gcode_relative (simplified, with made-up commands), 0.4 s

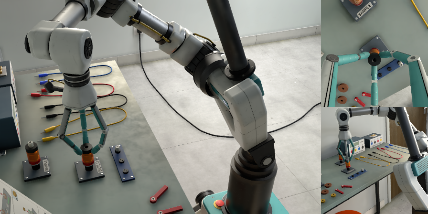R 587 70 81, 0 0 -100, -93 -38 0, 26, tips 0 -19 199, 17 9 199, -17 9 199. Camera 668 879 766, -27 -77 -57, -94 33 0

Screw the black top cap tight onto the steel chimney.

G91 G1 X0.5 Y-0.7 Z-0.8 A0.0 B0.0 C-45.8 S11.3
